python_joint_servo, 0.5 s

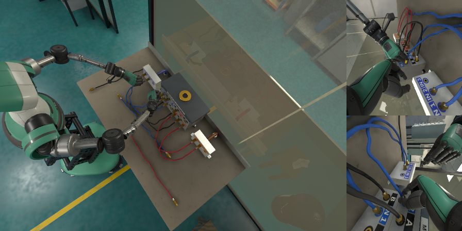R joints 103 36 -136 72 28 16 13, 668 -172 122, 76 0 -65, 0 100 0, 0, tips 18 38 125, 17 58 127, 7 45 63, -10 43 56, -22 42 51. L joints 65 29 -72 89 45 -34 -42, 618 -22 177, 81 1 -58, -1 100 0, 6, tips 15 -31 125, 16 -62 125, 7 -43 74, -10 -40 66, -21 -39 59. Torso joints 336. Base. Camera 300 -665 1354, 28 24 -93, 81 -58 9
right.servo_j([1.792, 0.621, -2.370, 1.261, 0.486, 0.281, 0.226])
right.gripper.move(0.000)
right.move_thumb(0.018, 0.038, 0.125)
right.move_index(0.017, 0.058, 0.127)
right.move_middle(0.007, 0.045, 0.063)
right.move_ring(-0.010, 0.043, 0.056)
right.move_little(-0.022, 0.042, 0.051)
left.servo_j([1.140, 0.503, -1.257, 1.556, 0.784, -0.592, -0.736])
left.gripper.move(0.006)
left.move_thumb(0.015, -0.031, 0.125)
left.move_index(0.016, -0.062, 0.125)
left.move_middle(0.007, -0.043, 0.074)
left.move_ring(-0.010, -0.040, 0.066)
left.move_little(-0.021, -0.039, 0.059)
torso.move(0.336)
base.move(0.000, 0.000, 0.000)

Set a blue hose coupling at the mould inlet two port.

right.servo_j([1.784, 0.612, -2.359, 1.229, 0.483, 0.274, 0.228])
right.move_thumb(0.017, 0.056, 0.119)
right.move_index(0.019, 0.037, 0.120)
right.move_middle(0.006, 0.045, 0.063)
right.move_little(-0.021, 0.042, 0.051)
left.servo_j([1.144, 0.495, -1.262, 1.536, 0.797, -0.584, -0.748])
left.gripper.move(0.007)
left.move_thumb(0.015, -0.031, 0.124)
left.move_middle(0.006, -0.043, 0.073)
